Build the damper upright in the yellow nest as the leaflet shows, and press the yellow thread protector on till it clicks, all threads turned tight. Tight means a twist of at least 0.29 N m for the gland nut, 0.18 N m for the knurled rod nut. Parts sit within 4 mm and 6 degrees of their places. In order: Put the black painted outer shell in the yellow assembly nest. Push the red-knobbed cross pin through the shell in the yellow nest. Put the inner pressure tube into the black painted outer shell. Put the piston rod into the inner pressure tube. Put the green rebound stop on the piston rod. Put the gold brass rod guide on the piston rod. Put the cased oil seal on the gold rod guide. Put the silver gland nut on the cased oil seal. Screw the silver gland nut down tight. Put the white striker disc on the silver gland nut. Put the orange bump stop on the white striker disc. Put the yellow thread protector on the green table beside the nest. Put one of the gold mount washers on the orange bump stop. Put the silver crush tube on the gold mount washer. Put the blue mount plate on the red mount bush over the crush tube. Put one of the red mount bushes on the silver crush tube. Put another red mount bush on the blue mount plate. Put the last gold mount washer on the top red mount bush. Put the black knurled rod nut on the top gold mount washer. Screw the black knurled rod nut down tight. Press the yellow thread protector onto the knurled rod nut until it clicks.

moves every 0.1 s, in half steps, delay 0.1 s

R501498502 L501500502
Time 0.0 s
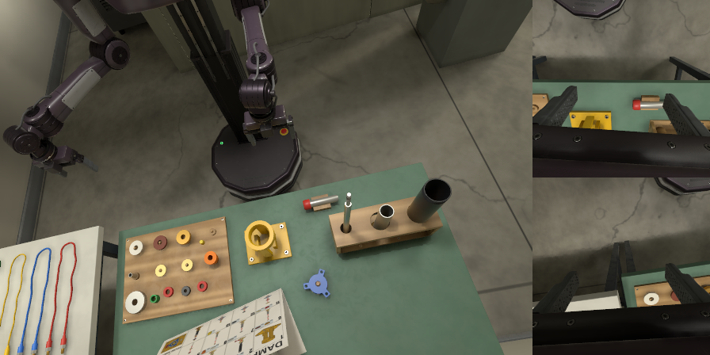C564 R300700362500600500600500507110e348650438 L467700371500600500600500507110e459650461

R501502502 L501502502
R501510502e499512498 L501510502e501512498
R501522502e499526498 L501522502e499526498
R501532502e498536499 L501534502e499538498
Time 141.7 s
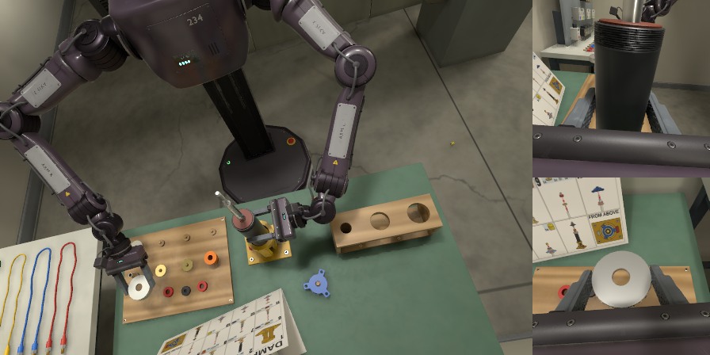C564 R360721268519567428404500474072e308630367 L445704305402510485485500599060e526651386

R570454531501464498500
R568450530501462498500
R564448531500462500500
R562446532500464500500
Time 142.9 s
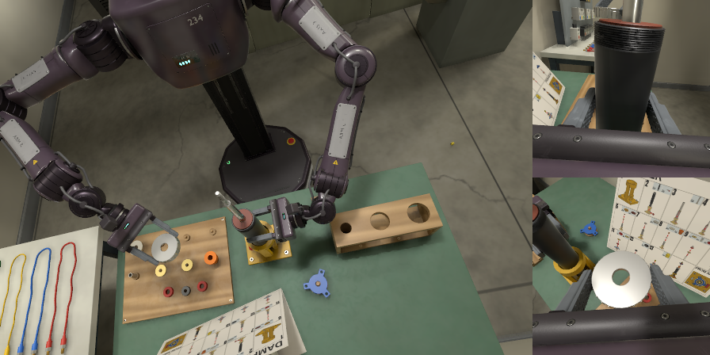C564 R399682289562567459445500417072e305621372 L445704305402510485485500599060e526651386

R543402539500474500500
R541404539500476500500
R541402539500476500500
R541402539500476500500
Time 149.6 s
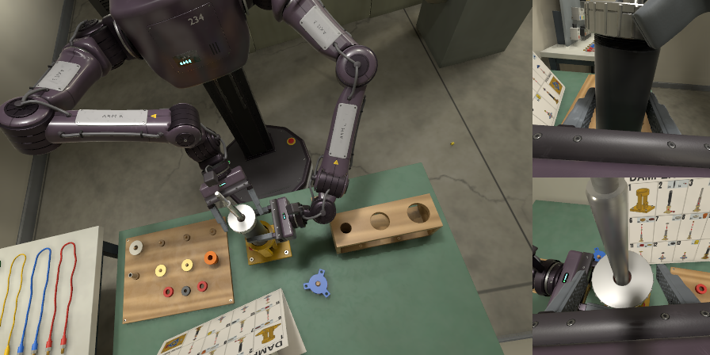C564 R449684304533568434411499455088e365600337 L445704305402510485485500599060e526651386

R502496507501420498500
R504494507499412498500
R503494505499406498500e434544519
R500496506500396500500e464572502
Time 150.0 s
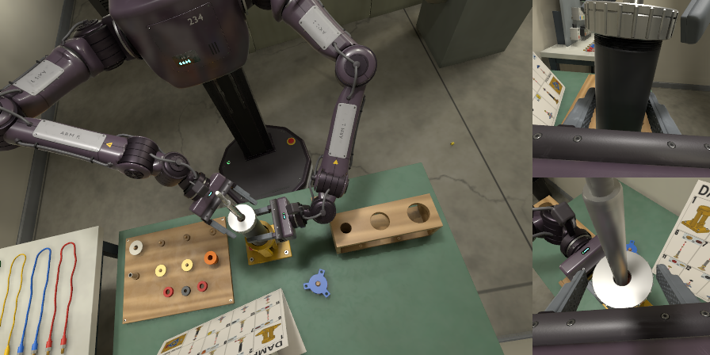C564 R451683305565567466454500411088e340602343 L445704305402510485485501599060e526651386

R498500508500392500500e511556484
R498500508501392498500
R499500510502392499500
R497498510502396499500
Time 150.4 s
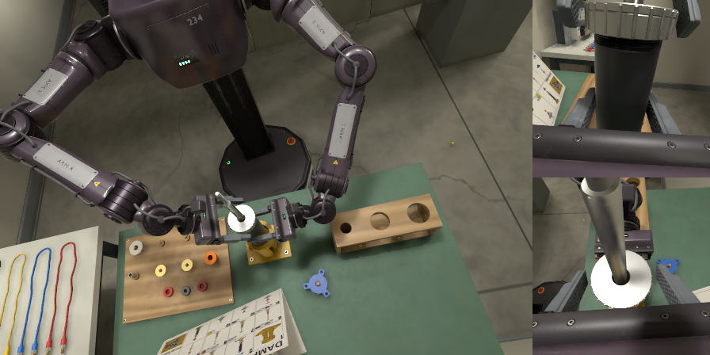C564 R450683306570567523532500405088e341611340 L445704305402510485485500599060e526651386

R496496507500402500500
R496494505500414500500
R496492505500430500472
R496496507500456500500
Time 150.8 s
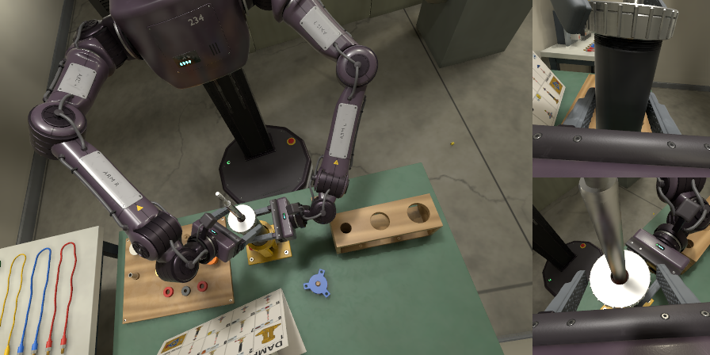C564 R450683306539567563585500447088e375605335 L445704305402510485485500599060e526651386

R496498505498488499500
R495500503500528500500
R500500500500562500500
R500502500500584500500
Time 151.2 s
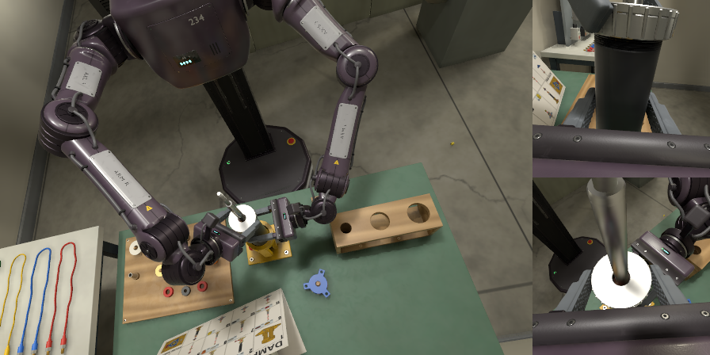C564 R450683307541567562583500445071e380606336 L446704305402510485485500599060e526651386

R501502498500594500500e335526511
R499500496500600500500
R501500496500604500500
R501498496500604500500
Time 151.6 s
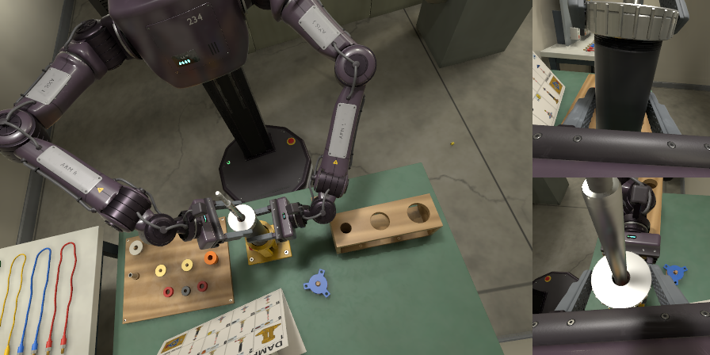C564 R450683306571567519526499404071e346609339 L445704305402511485485500599060e526651386

R499498496501604498500
R499498496501604498500e493512502
R497500495502604499500
R497500497502594499500
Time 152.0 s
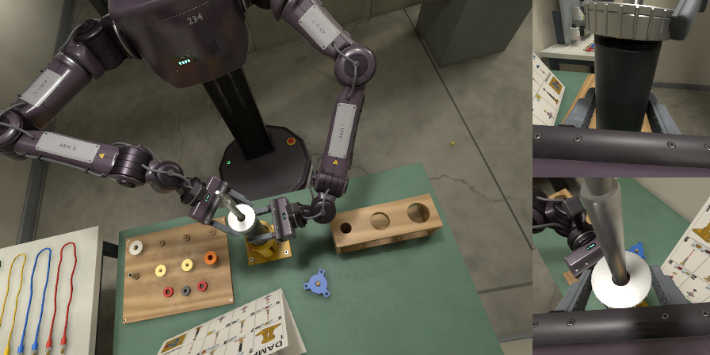C564 R450683305564567462450500414071e333615344 L445704305402511485485501599060e526651386

R496500499500580500500 L499498502
R496500501500570500500
R496500501500564500500
R498498501500560500500e634510482
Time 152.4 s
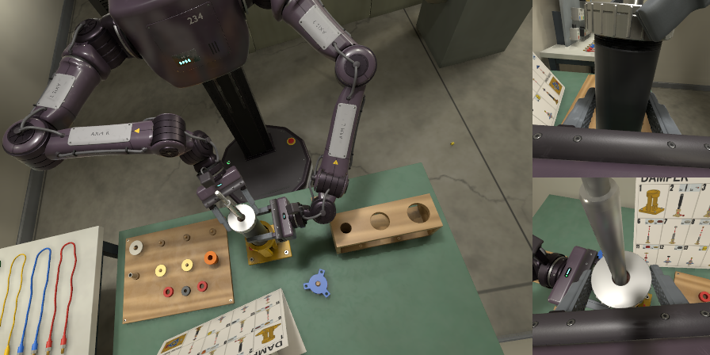C564 R449683304532567433410500457071e352615336 L445704305402510485485501599060e526651386

R499500504500554500517e637456500
R498498501498538501500e609430512
R498496501498522501500e559452513
hold
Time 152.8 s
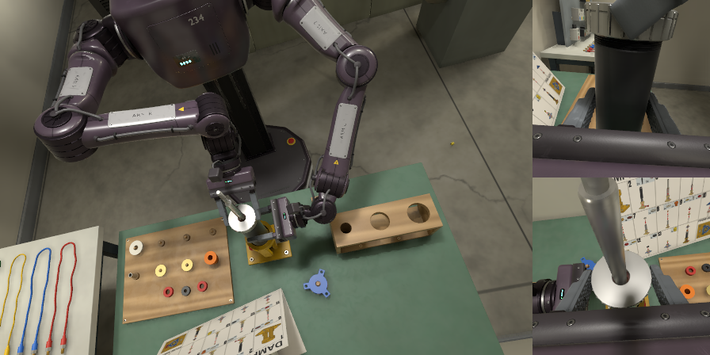C564 R449683304508567426401500489072e378609335 L446704305402510485485501599060e526651386

hold
hold
hold
hold
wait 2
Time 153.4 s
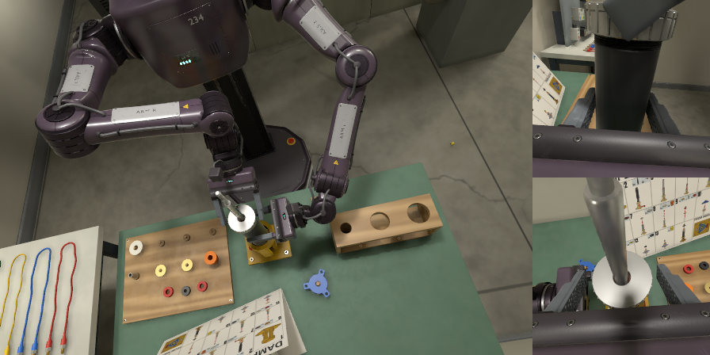C564 R449683304507567426400500491088e381606336 L445704305402510485485501599060e526651386

hold
R497500503
R495500503
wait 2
R499500502500470500500e442482498
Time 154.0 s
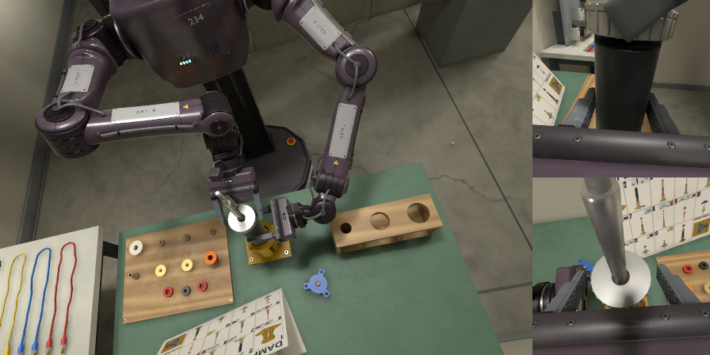C564 R448683304506567426400500491088e381606336 L445704305402510485485500599060e526651386

R501500502502440501500
R496498505502430501500
R498498506501430498500e357494521
R503496505501428498500
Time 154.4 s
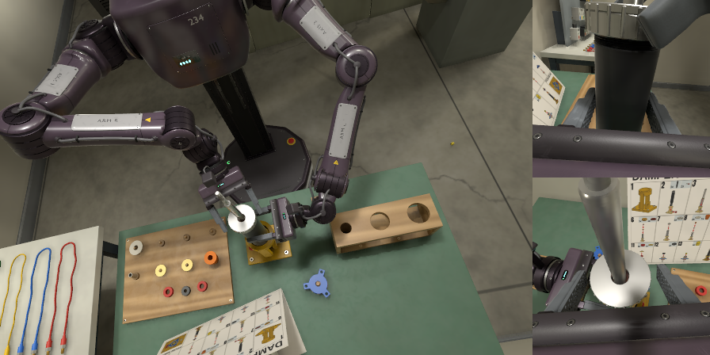C564 R449684304535568435412499452088e361604336 L445704305402510485485500599060e526651386

R507496506501418498500
R506494508499408498500
R502494507499400498500e443536519
R500496506501392498500e482554499
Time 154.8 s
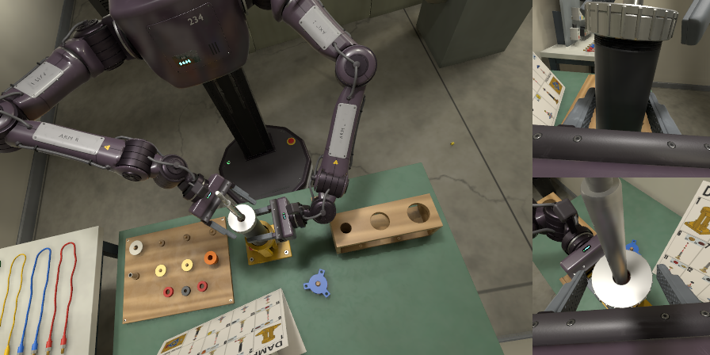C564 R450683305566568468457499410088e338604343 L445704305402510485485501599060e526651386

R498500508501390498500e529538479
R499500510501392498500
R499498510501396498500
R497496510502400501500
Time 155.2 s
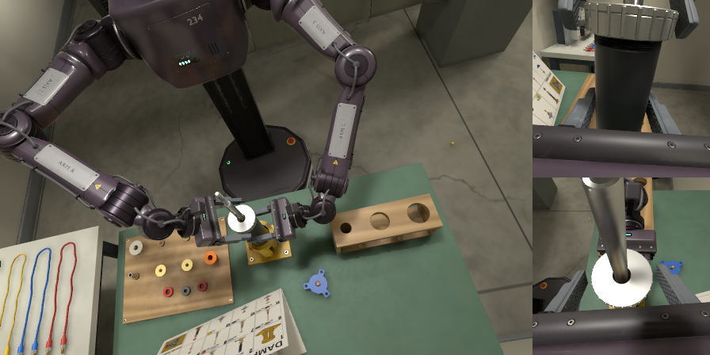C564 R450684306569567527537500407088e342610340 L445704305402510485485500599060e526651386

R496496507502406501500
R498494506500416500500
R498494506498436499471
R496496507498464499500
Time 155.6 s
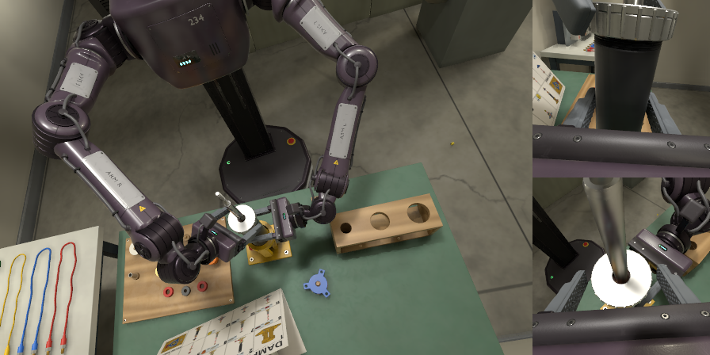C564 R449683307537567564586500450088e377605335 L445704305402510485485500599060e526651386

R495500505500496500500
R498500501500536500500
R500500500500566500500
R498500499500586500500
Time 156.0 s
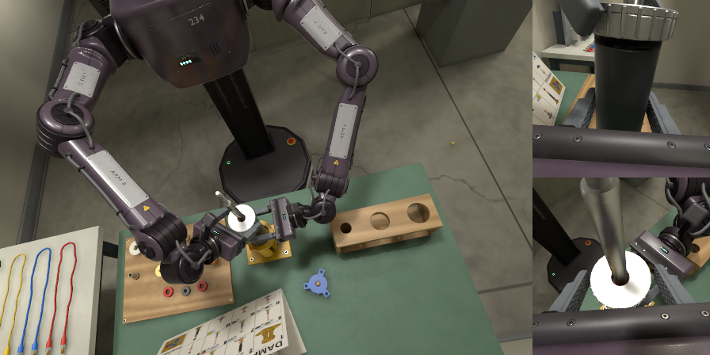C564 R450683307543567561582500442075e379605336 L445704305402510485485500599060e526651386

R501500498500596500500e335530515
R501500498500600500500
R499498496500604500500
R497498495501606498500
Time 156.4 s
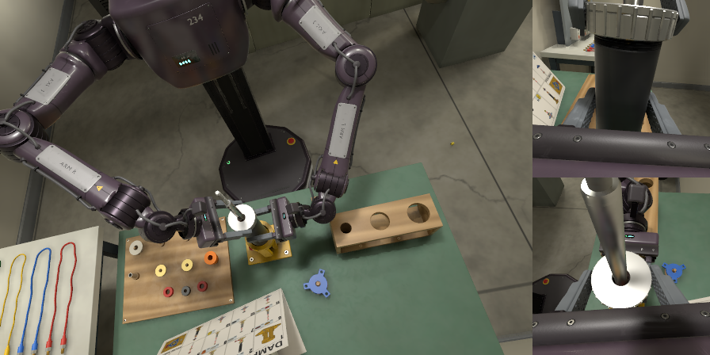C564 R450683306572567517523499403071e344610339 L445704305402510485485501599060e526651386

R497498495501604498500e459518520
R497498495502604499500
R495500496502604501500
R494500498502592501500
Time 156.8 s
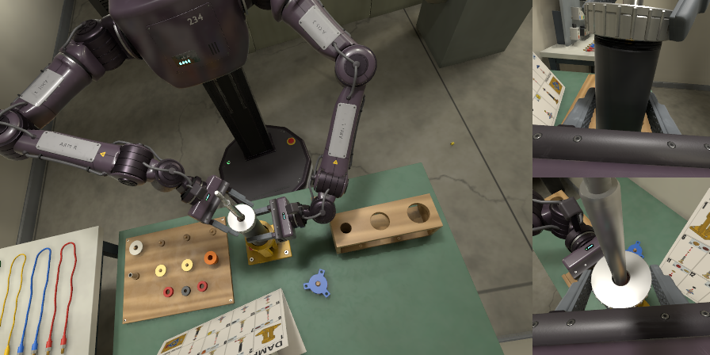C564 R450683305562567460446500416071e333614344 L445704305402511485485501599060e526651386

R496500499500576500500
R496500501500570500500
R496500501498564499500
R498500501498558499500e632508484
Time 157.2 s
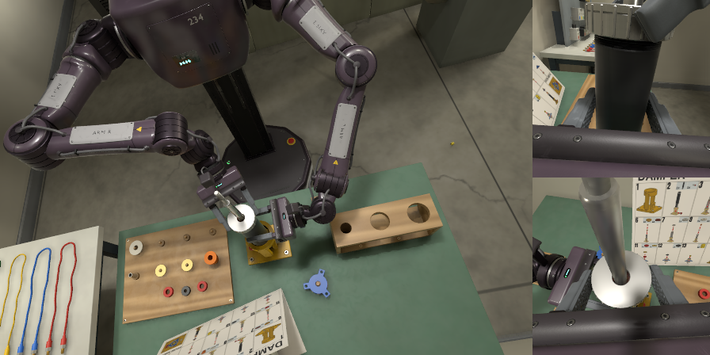C564 R449683304531568433409501459071e353615336 L445704305402510485485501599060e526651386

R499500504499552502517e637456502
R497498503499536502500e601434512
Re547456511
R496498501500480500500e468470503
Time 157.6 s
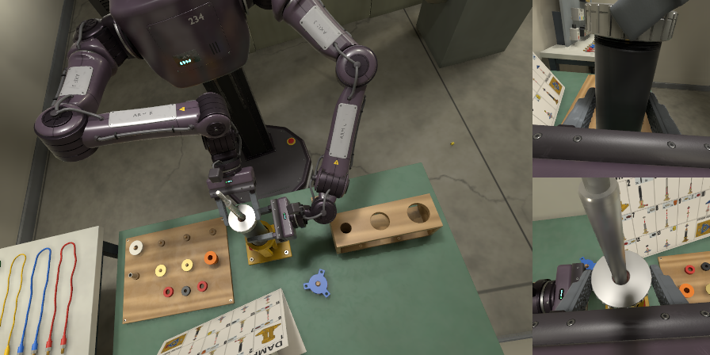C564 R449683304508567426401500490071e378608335 L446704305402510485485501599060e526651386

R498500501500448500500
R497500503500432500500e359488507
R499498504500428500500
R503496505500426500500
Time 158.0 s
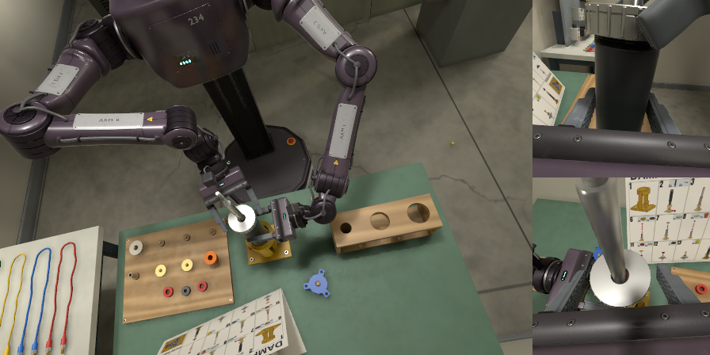C564 R449684304530568433409500459088e361603336 L445704305402510485485500599060e526651386

R506496508501420498500
R506494508499410498500
R503496505499400498500e440534520
R500498506501394498500e477552502
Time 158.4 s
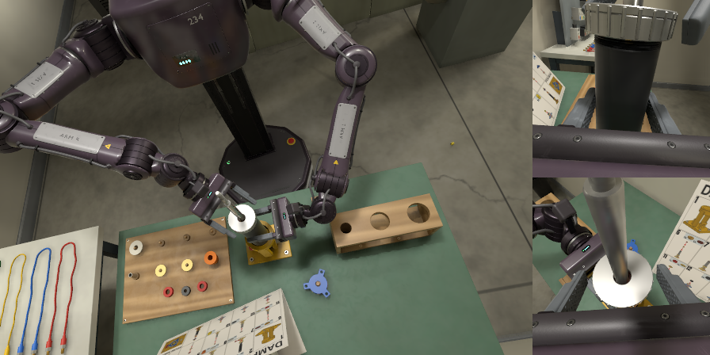C564 R450683305562568461448500415088e338604343 L445704305402510485485501599060e526651386

R498500508501390498500e522540481
R498500508501392498500e581502465
R499498510502396499500
R500496508500398500500
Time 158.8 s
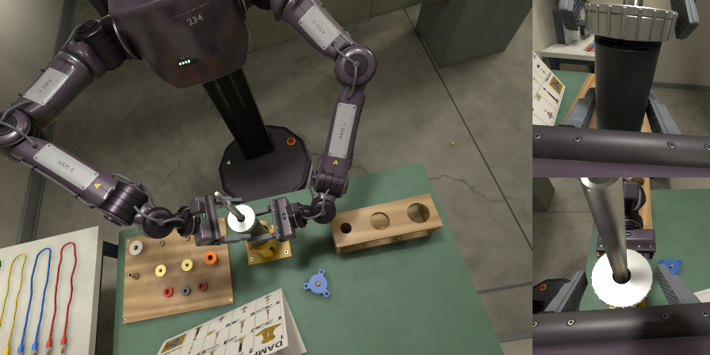C564 R450684306569567526535500406088e342610340 L445704305402511485485500599060e526651386

R498496508500404500500
R498494506500416500500
R496496505500432500472
R496496507500460500500
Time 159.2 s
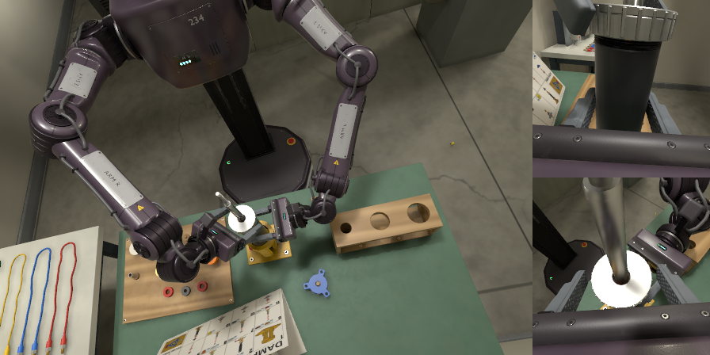C564 R449683307538567564586500449088e375605335 L445704305402510485485500599060e526651386

R495498505500484500500
hold
R497500503
hold
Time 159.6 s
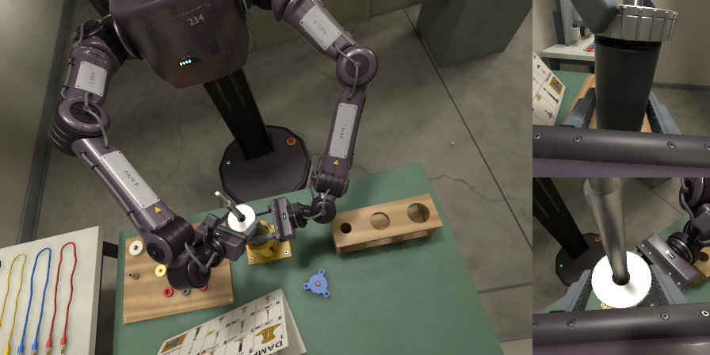C564 R449683307530567568592500460071e385607337 L445704305402510485485500599060e526651386

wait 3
R499502502500530500500
R500502500500562500500
R499504502498582499500
R500504500500594500500e333524510
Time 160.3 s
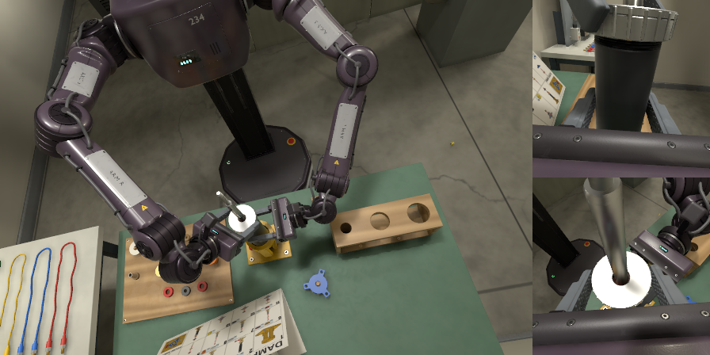C564 R450683307544567560580500440071e374605335 L446704305402510485485500599060e526651386

R501502498500600500500
R499502496500602500500
R499500496500604500500
R497500495500606500500
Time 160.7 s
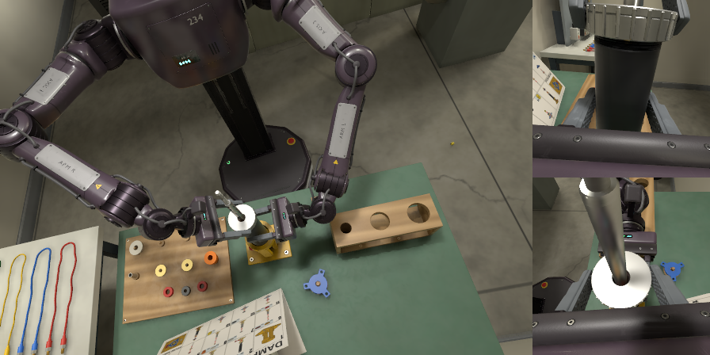C564 R450683306571567521529500404071e340611341 L445704305402510485485501599060e526651386

R497500495500604500500
R495502496502604501500
R494502498500596500500
R496502499500580500500
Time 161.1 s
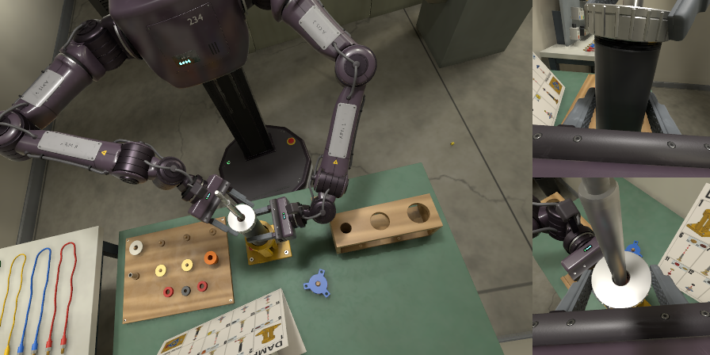C564 R450683305561567458443500418071e335615343 L445704305402511485485501599060e526651386

R496502499500570500500
R496502501500566500500
R496502501499560502500e637506479
R499502504499554502517e642460497
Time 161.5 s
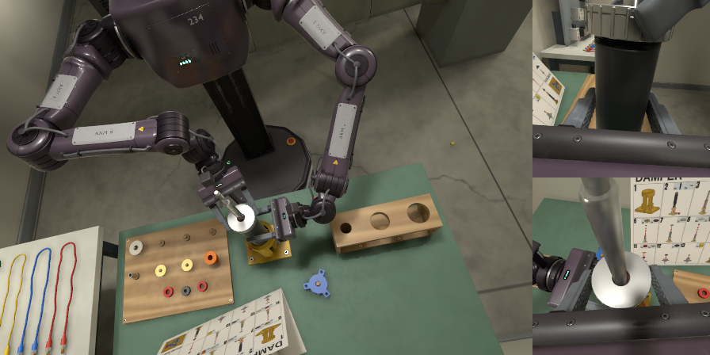C564 R449683304529567432408501461071e357617335 L445704305402510485485501599060e526651386

R497500503499542502500e616436510
R495498503499524502500e563454512
R495500503500490500500e490464505
R498500501500454500500e413472500
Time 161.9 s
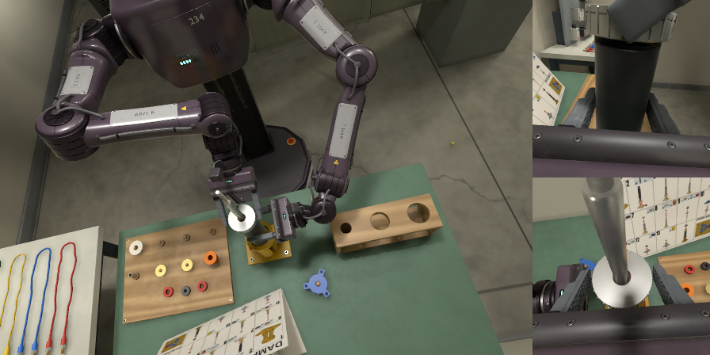C564 R449684304508567426401500489079e380607335 L445704305402510485485501599060e526651386

R497498503500436500500
R499498504500430500500
R503496505500428500500
R505494505501422498500e386498534
